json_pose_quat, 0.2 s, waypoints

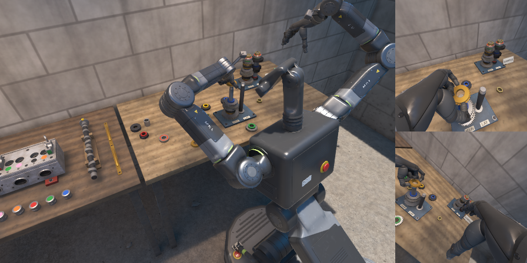R 369 -344 382, 0 0 -100, 100 0 0, 96, tips 15 -12 123, 21 106 124, 4 106 125, -13 107 122, -28 104 102. L 509 -108 213, -9 -49 -87, -99 17 0, 29, tips 16 -18 107, 16 -78 108, 6 -45 63, -10 -43 56, -22 -42 51. Base. Camera -253 606 842, 62 -40 -67, -58 -81 -5
{"right": {"position": [0.369, -0.344, 0.382], "rotation": [0.001, -0.708, -0.707, 0.000], "gripper": 0.096, "thumb": [0.015, -0.012, 0.123], "index": [0.021, 0.106, 0.124], "middle": [0.004, 0.106, 0.125], "ring": [-0.013, 0.107, 0.122], "little": [-0.028, 0.104, 0.102]}, "left": {"position": [0.509, -0.108, 0.213], "rotation": [0.199, 0.622, -0.738, 0.166], "gripper": 0.029, "thumb": [0.016, -0.018, 0.107], "index": [0.016, -0.078, 0.108], "middle": [0.006, -0.045, 0.063], "ring": [-0.010, -0.043, 0.056], "little": [-0.022, -0.042, 0.051]}, "base": [0.000, 0.000, 0.000]}

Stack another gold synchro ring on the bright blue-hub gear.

{"right": {"position": [0.369, -0.345, 0.381]}, "left": {"position": [0.508, -0.109, 0.192], "rotation": [0.199, 0.620, -0.742, 0.163], "gripper": 0.014, "thumb": [0.016, -0.024, 0.105], "index": [0.016, -0.072, 0.106], "little": [-0.021, -0.041, 0.051]}}
